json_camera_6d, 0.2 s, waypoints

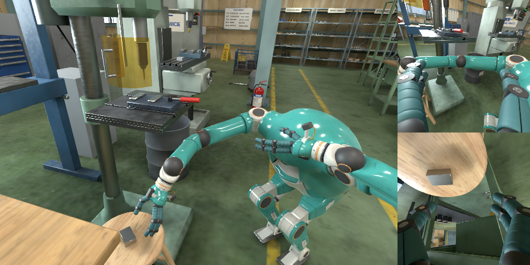R -206 329 802, -49 87 4, 60 37 -71, 100, tips 0 -59 145, 12 59 146, -12 58 147. L 254 14 754, -66 -26 71, 75 -33 58, 126, tips 0 75 145, 12 -74 147, -12 -74 147. Camera 1241, 3 -90 -44
{"right": {"position": [-0.206, 0.329, 0.802], "rotation": [0.636, 0.322, 0.701, 0.598, 0.368, -0.712], "gripper": 0.100, "thumb": [0.000, -0.059, 0.145], "index": [0.012, 0.059, 0.146], "middle": [-0.012, 0.058, 0.147]}, "left": {"position": [0.254, 0.014, 0.754], "rotation": [-0.081, -0.909, -0.410, 0.749, -0.327, 0.576], "gripper": 0.126, "thumb": [0.000, 0.075, 0.145], "index": [0.012, -0.074, 0.147], "middle": [-0.012, -0.074, 0.147]}}

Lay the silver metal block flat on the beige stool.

{"done": true}
